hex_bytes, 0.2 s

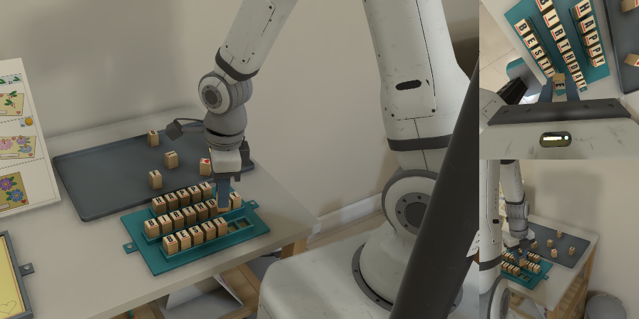R -6 580 723, 0 100 0, -15 0 99, 23. Base. Camera 670, 3 57 82, 100 -5 0

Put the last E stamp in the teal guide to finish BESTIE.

76C78C88A7EC8074FCDFE800800800
